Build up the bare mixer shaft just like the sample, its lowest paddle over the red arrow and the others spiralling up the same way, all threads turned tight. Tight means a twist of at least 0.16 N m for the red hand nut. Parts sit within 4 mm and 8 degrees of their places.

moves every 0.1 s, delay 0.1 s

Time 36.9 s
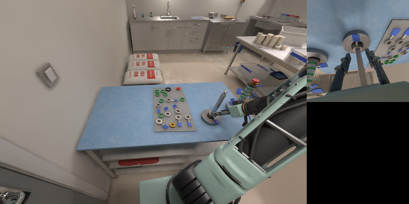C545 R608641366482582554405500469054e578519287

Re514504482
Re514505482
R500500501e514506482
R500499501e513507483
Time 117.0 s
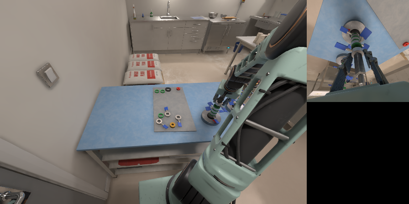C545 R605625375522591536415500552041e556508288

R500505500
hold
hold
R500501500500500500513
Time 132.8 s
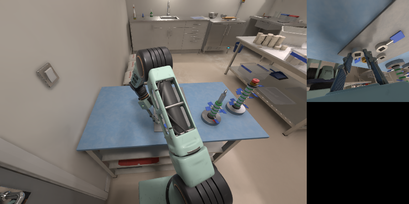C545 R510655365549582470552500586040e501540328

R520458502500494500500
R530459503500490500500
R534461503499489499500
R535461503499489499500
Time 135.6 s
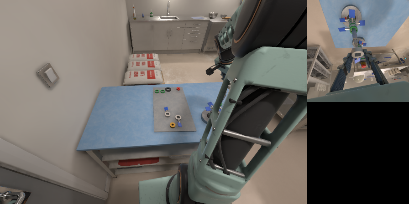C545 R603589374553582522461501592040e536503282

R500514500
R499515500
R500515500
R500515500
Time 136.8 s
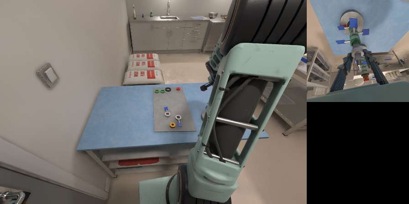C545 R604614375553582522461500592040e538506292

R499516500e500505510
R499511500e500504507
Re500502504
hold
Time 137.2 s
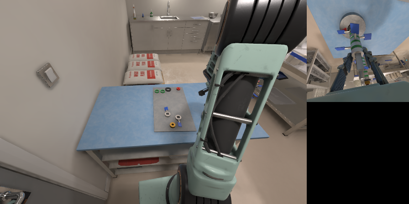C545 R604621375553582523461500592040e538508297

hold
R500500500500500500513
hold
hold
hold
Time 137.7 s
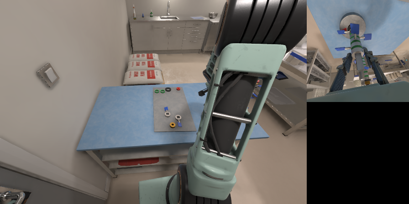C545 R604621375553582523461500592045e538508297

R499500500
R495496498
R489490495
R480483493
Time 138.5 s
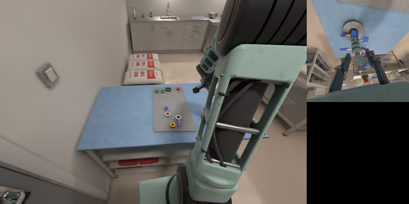C545 R592613373553582523460500592054e534505289

R466516531500496500500
R465519534500495500500
R464519535500495500500
R465518534500495500500
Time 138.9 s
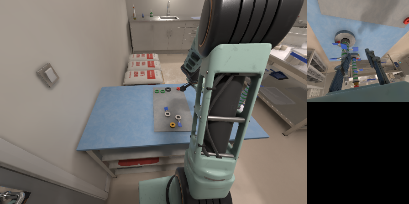C545 R577619385552582526455501589054e530509298

R466518534501495500500e492516526
R465518534501495501500
R466518533500495501500
R464518534500494500500
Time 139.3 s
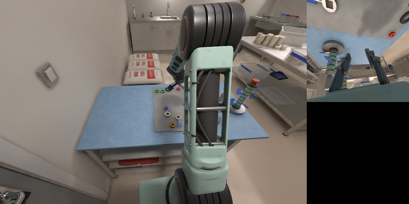C545 R563626398550581529449501586054e526516310

R465519534501494500500
R465519535501495500500
R465518535501495500500
R465518534501495501500
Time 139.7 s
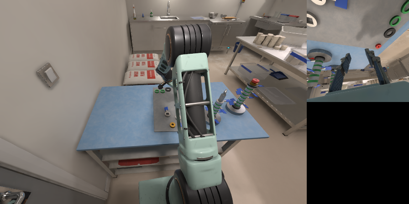C545 R546635415548582532442501582054e520526322

R465518534501495501500
R466518534500494500500
R466518533500494500500
R467517532501495500500
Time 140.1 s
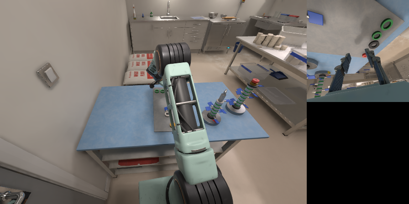C545 R530643430545582535437501577054e514539332

R469516530501496500500
R477512522501497500500
R487507514501497501500
R495502507
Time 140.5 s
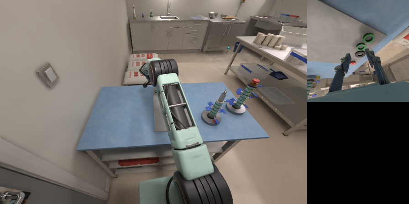C545 R517650442543582537433502574054e509554339

R499500502
R500500500501500500500
hold
hold
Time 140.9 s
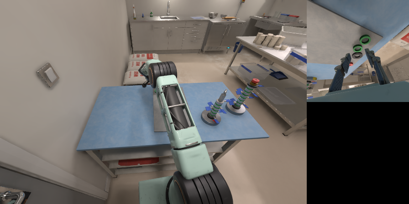C545 R516651444542582539431501573054e509556340

R502504502
R504508504
R508514507
R509516509
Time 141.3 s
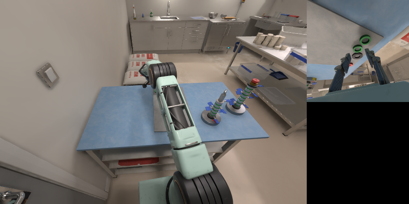C545 R516652444542582539431500573054e509557341

R508515508e507514506
R505511506
R504508504
R503507503
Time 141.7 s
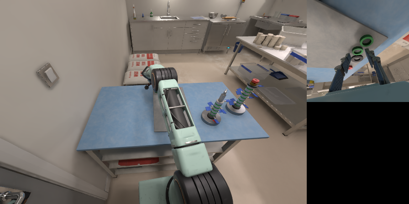C545 R520658448542582539432501573054e511564344

hold
hold
R500500500500500500480
R500500500
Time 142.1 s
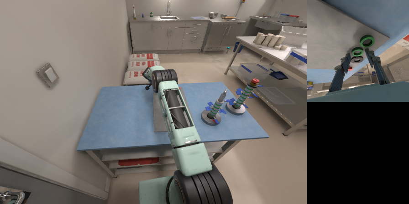C545 R521660449542582539431500573054e512566344

hold
hold
hold
hold
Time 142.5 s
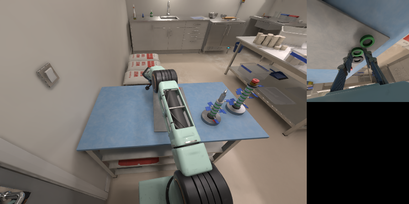C545 R521660449542582539432500573040e512566344

R500499500
R500492500500500500490
R500483500
R504470496
R511460490500501500500
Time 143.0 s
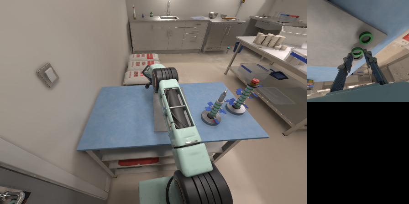C545 R521657449542582539431500573040e512563344

R520456482500502500500
R527461476499503500500
R530464474499504500500
R531464472499505500500
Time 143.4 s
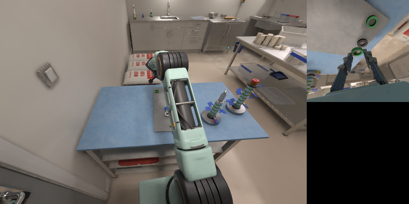C545 R530637440543582538433500574040e516545337

R531465472499505500500e518465476
R534466471499504500500
R535469470499504500500
R534472469499504500500
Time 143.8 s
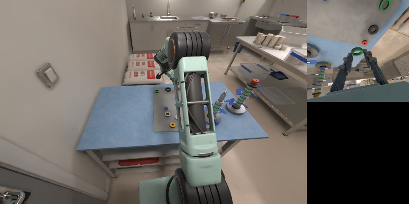C545 R544622428545582536438500578040e523529326

R536475467499504500500
R538477466500505500500
R538479467500504500500
R539480466499504499500
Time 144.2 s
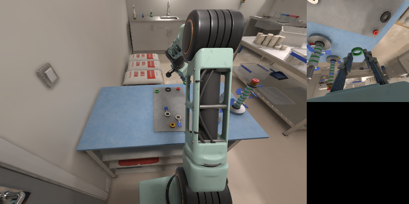C545 R560611413546582534442499582040e529517312

R539480466499504499500
R537480467499504500500
R538480466499504500500
R538480466499504500500
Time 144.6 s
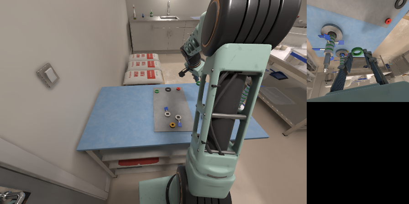C545 R577602398548582531447500585040e534509299

R538481466499504500500
R539480466500504500500
R537481468500504500500
R534482469499504500500
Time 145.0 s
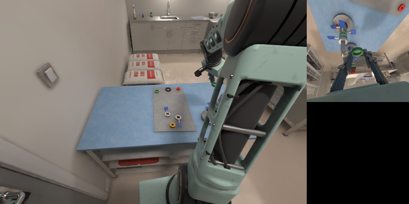C545 R592595385550582529451500587040e536504287

R525487477
R515493487500502499500
R507497494
R502499498
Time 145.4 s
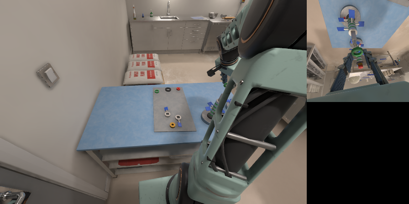C545 R603589375551582526454500589040e537503280

hold
R500500501
hold
hold
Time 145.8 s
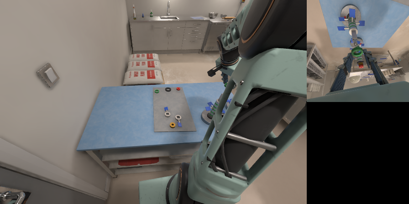C545 R604589375551582526455500589040e537502280

R500505500
R500510500
R500513500
R500514500
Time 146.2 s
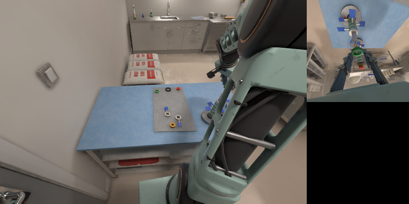C545 R604592375551582526455500589040e537503281

R500514500500500501500
R500514500
R500515500
R500515500
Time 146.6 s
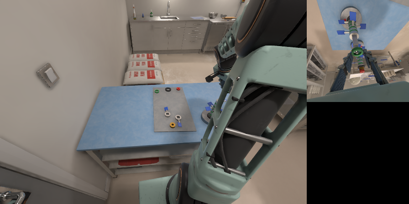C545 R604597375551582526455500589040e538503283

R500514500
R500515500
R500521499
R500526500
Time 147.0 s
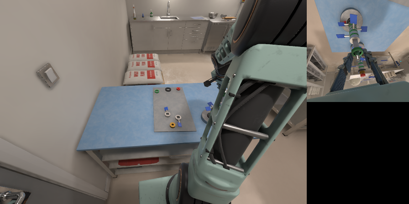C545 R604605375551582526455500589040e538504286

R500524500500499500500
R499520500
R499515500
R500511500e504503504
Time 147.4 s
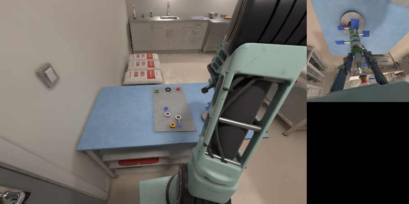C545 R604615375551582526454500589039e539506291

hold
R499501500
hold
hold
R500500500500500500513
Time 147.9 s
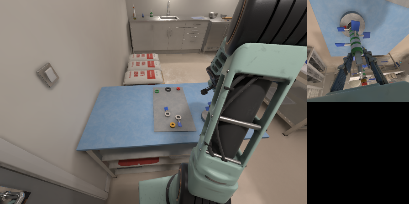C545 R604617375551582526454500589039e540507293

hold
hold
hold
R498498499
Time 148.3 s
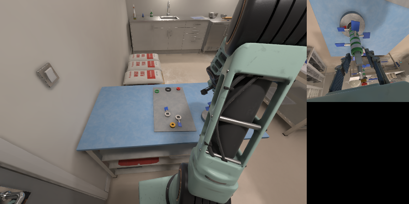C545 R604617375551582526454500589052e540507292

R493494496
R484487493
R475479489
R468483489499498502500
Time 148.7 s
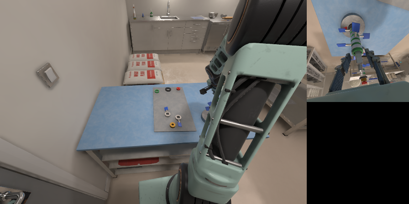C545 R600614373551582526454500589053e538505289

R464496493498495503500
R461511499497493504500
R458521504496492505500
R455527506496490506500
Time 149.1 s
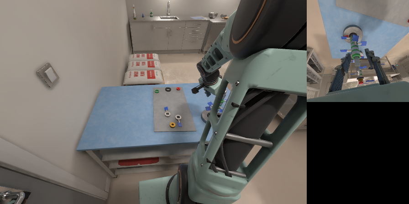C545 R587610370547584527450500586053e535503281

R455528506496490506500
R456528505496490506500
R457527506496490506500
R456528506496489505500
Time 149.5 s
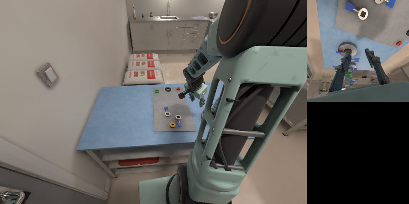C545 R568622372537589528438501578053e533504286

R456527506495489505500
R456527506495490505500
R456528507495490505500
R456527507495490505500
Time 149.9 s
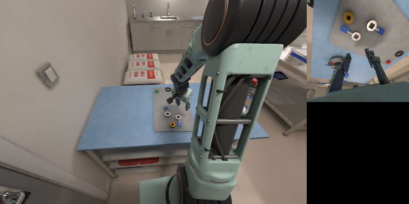C545 R546635375524593526425501566053e532507296

R458526506495490505500e500512524
R467520504497492504500e501511520
R478514503498495502500
R487507502499497501500
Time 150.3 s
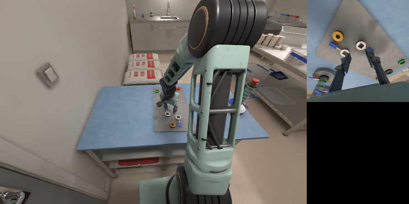C545 R529647378515596522416501555053e530513306

hold
hold
hold
hold
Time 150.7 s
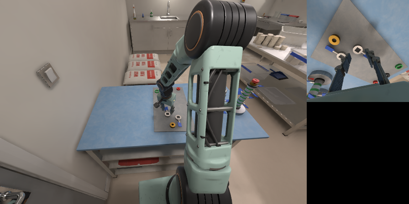C545 R525648378514597522415501553053e530514308

R501505501
R502510502
R502517504
R502520505500499501500
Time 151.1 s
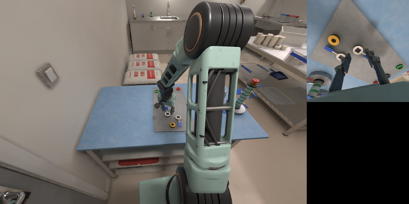C545 R526651379514597522415501553053e530515310

R503518504
R503513503
R501510502
R501508502
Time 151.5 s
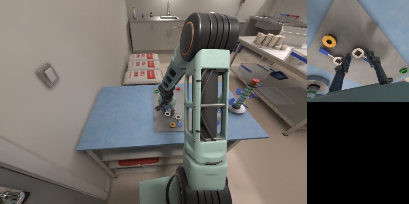C545 R527658380513597521414500552053e529519315

R501505501
hold
hold
R500500500500500500482
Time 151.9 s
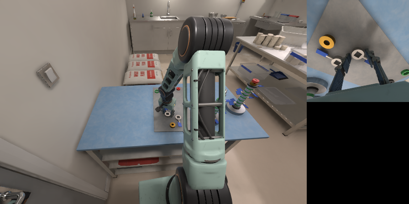C545 R527661381513597522415500552053e528521317

hold
hold
hold
R500499500
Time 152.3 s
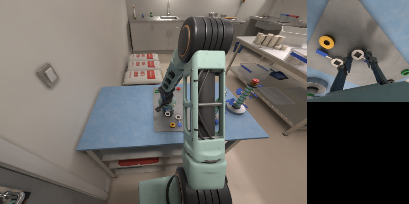C545 R527661381513597522415500552041e528521317

R500492500
R501483500500500500490
R506470500
R512461500
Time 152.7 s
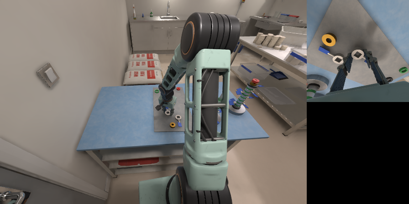C545 R528656381513597521415500552041e530519315

R523458500500499500500
R533461501
R538462502500499500500
R538463502500499500500
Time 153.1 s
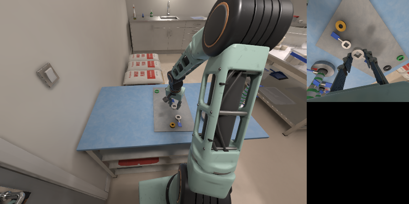C545 R539638381513597522414500551041e537511303

R538463502500499500500
R537464501500499500500
R537463501500499499500
R538462501500498499500
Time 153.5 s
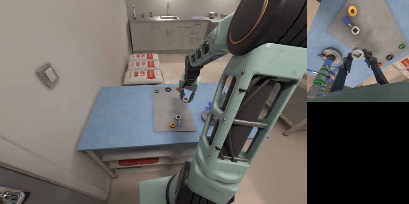C545 R555622382512597522413499549041e542507293

R538463501
R538464502500499500500
R539463502
R539464501500499500500
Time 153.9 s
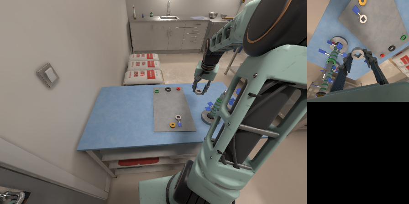C545 R572605382511597522412499547041e545506287

R541468500e513502497
R544474498500499499500
R547484496500498499500
R545491495
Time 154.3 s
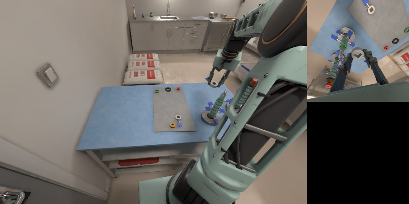C545 R590592382511597522411500545041e550506286

R534497496
R521499497
R509500499
R502500500
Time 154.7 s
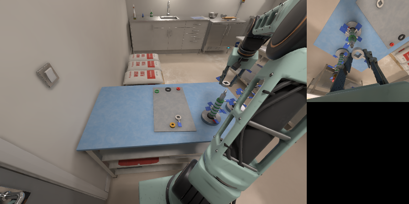C545 R603591380510597522410499544041e556508288

hold
hold
R501500494
R503503488501499500500
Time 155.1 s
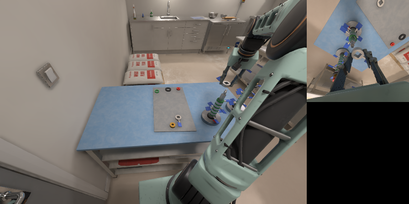C545 R603591380511597522410500544041e556508288

R503506487
R502510489
R501512494
R501513498
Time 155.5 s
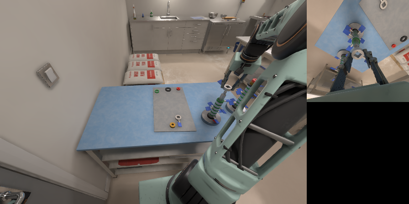C545 R605595375511597523410499544041e555507285

R500514500
R500514500
R500514500
R500514500
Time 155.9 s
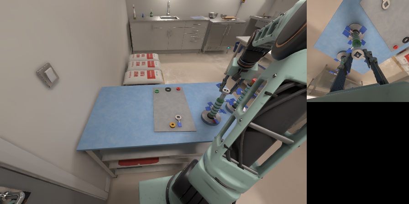C545 R605601375511597523410500544041e556508286

R500517500
R500520499
R500520500
R500517500
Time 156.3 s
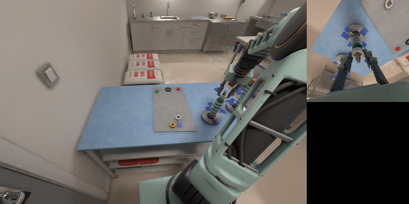C545 R605608375511597523410499544041e558509287

R500514500
R500511500
hold
hold
